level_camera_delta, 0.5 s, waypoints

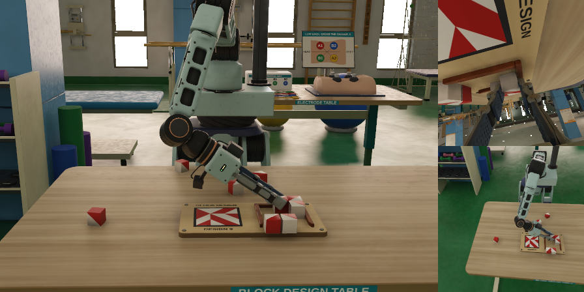R 136 400 1039, 82 57 2, -3 1 100, 31. Base. Camera 446, 0 26 97, 100 -1 0

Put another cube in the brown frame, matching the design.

R500500500500500500515 B500500500
